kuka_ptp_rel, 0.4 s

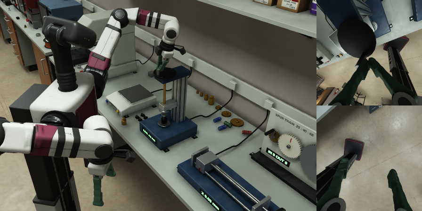R joints 3 131 127 -54 69 -150, 274 -290 405, 0 0 -100, 0 -100 0, 100. L joints -15 135 86 -54 93 26, 310 437 453, -27 15 -95, 49 -83 -27, 0. Torso joints 909. Camera 545 -880 1099, -15 83 -54, 98 18 0

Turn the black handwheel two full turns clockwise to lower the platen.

R: PTP_REL {A1 -1.44, A2 0.00, A3 -1.31, A4 -0.04, A5 -0.34, A6 -1.47}
L: PTP_REL {A1 2.79, A2 -4.11, A3 1.43, A4 -11.25, A5 9.63, A6 1.16}
